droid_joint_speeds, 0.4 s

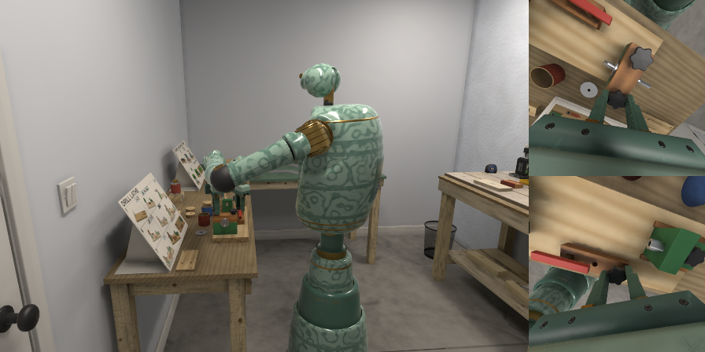R joints 61 17 -78 84 94 -106 -138, 454 -58 70, 0 1 -100, 83 -56 0, 30. L joints 66 33 -74 96 104 -112 137, 462 155 130, 0 0 -100, -65 76 0, 30. Torso joints 437. Base. Camera -234 1346 619, 36 -90 -24, -93 -37 -1

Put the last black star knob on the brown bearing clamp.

[0.04, 0.01, -0.06, 0.01, 0.02, 0.05, 1.99, 0.82, -0.10, -0.03, 0.14, -0.01, -0.02, -0.11, -1.99, 0.82, 0.000, 0.000, 0.000, 0.000]
